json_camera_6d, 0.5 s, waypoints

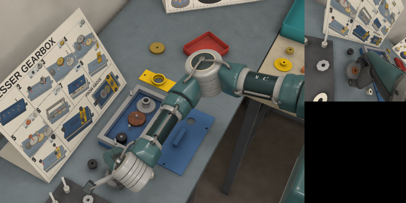R -103 208 1125, 0 61 79, -42 -72 55, 34, tips 15 13 124, 14 80 125, 6 45 63, -10 43 56, -22 41 51. Base. Camera 1043, 0 -61 -79
{"arm": {"position": [-0.103, 0.208, 1.125], "rotation": [-0.905, 0.339, -0.256, -0.425, -0.719, 0.550], "gripper": 0.034, "thumb": [0.015, 0.013, 0.124], "index": [0.014, 0.080, 0.125], "middle": [0.006, 0.045, 0.063], "ring": [-0.010, 0.043, 0.056], "little": [-0.022, 0.041, 0.051]}, "base": [0.000, 0.000, 0.000]}

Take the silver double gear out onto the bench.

{"arm": {"position": [-0.103, 0.209, 1.124], "rotation": [-0.904, 0.338, -0.261, -0.427, -0.716, 0.552], "gripper": 0.038, "thumb": [0.015, 0.010, 0.124], "index": [0.015, 0.082, 0.126], "middle": [0.006, 0.044, 0.063], "ring": [-0.010, 0.043, 0.056], "little": [-0.021, 0.040, 0.052]}, "base": [0.000, 0.000, 0.000]}
